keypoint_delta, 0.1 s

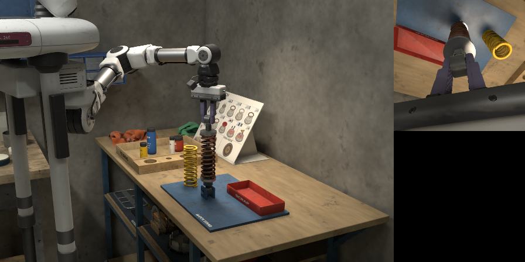R 40 376 1560, 0 100 1, -87 0 48, 21. Camera 675, 0 26 97, 100 0 0

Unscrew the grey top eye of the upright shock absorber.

R499500501498500521506500480
